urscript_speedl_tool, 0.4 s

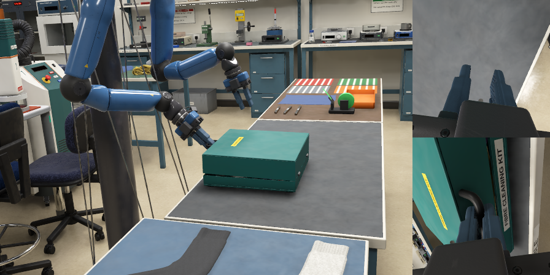R -20 484 1605, 69 68 -25, -64 74 21, 10. L 134 403 1844, 33 94 -11, -89 34 31, 28. Base. Camera 586, -2 28 96, 100 6 0

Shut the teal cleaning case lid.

speedl(in_tool([0.000, 0.010, 0.006, 0.00, 0.00, 0.00]), a=5) # right
rq_move(234) # right
speedl(in_tool([0.000, 0.000, 0.000, 0.00, 0.00, 0.00]), a=5) # left
rq_move(179) # left
set_base([0.000, 0.000, 0.000])
